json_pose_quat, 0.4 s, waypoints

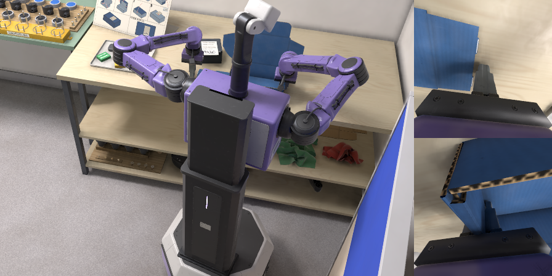R 559 -46 763, 40 10 -91, -24 97 0, 14. L 439 365 763, 0 0 -100, -24 97 0, 0. Base. Camera -1125 -389 2081, 65 27 -71, 43 -90 4
{"right": {"position": [0.559, -0.046, 0.763], "rotation": [0.209, -0.119, 0.970, 0.025], "gripper": 0.014}, "left": {"position": [0.439, 0.365, 0.763], "rotation": [0.000, -0.119, 0.993, 0.002], "gripper": 0.000}, "base": [0.000, 0.000, 0.000]}

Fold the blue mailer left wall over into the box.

{"right": {"position": [0.559, -0.045, 0.758], "rotation": [0.214, -0.120, 0.969, 0.024], "gripper": 0.012}, "left": {"position": [0.442, 0.351, 0.750], "rotation": [0.000, -0.119, 0.993, 0.003]}, "base": [0.000, 0.000, 0.001]}
